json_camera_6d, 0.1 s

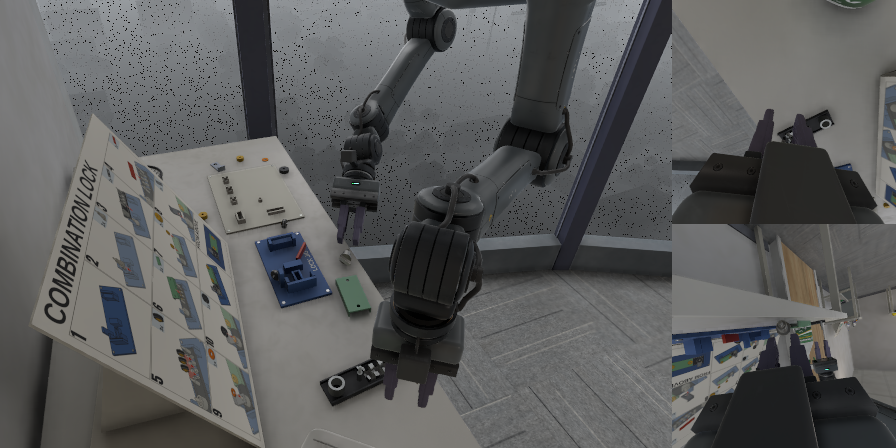R 24 25 898, -17 88 -44, 98 12 -14, 20. L 88 204 565, -2 80 60, -97 -16 18, 30. Base. Camera 595, 2 -80 -60
{"right": {"position": [0.024, 0.025, 0.898], "rotation": [0.069, 0.453, 0.889, 0.984, 0.117, -0.136], "gripper": 0.020}, "left": {"position": [0.088, 0.204, 0.565], "rotation": [-0.244, 0.577, -0.779, -0.969, -0.162, 0.184], "gripper": 0.030}, "base": [0.000, 0.000, 0.000]}

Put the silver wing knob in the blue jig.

{"right": {"position": [0.024, 0.034, 0.907], "rotation": [0.062, 0.459, 0.886, 0.984, 0.122, -0.132], "gripper": 0.020}, "left": {"position": [0.088, 0.204, 0.565], "rotation": [-0.244, 0.578, -0.779, -0.969, -0.162, 0.184], "gripper": 0.030}, "base": [0.000, 0.000, 0.000]}
